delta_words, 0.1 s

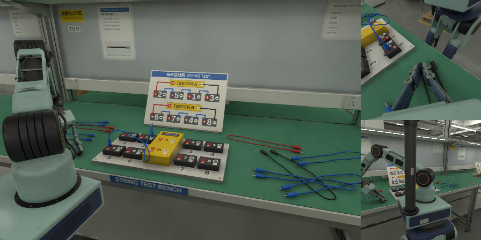R -443 485 877, 55 64 -53, -69 0 -72, 12. Base. Camera 1357, 0 37 93, 100 1 0

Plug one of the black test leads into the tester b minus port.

R right 2 up 12 away 1 tipaway 0 close 5
